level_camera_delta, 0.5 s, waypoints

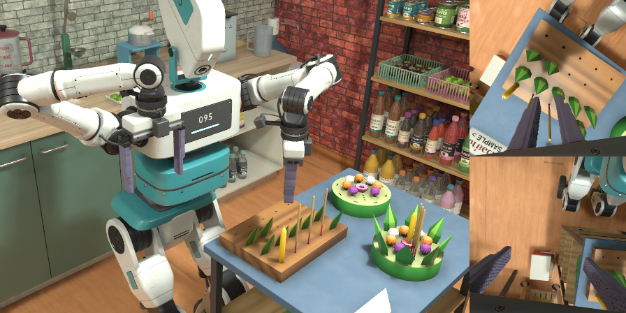R -170 645 1129, 0 100 0, 75 0 66, 128. L 160 731 1209, 0 100 1, 6 -1 100, 26. Base. Camera 1752, 1 46 89, 100 -3 0

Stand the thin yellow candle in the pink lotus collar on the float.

R500500500500500500500 L484519414499492500500 B500500500
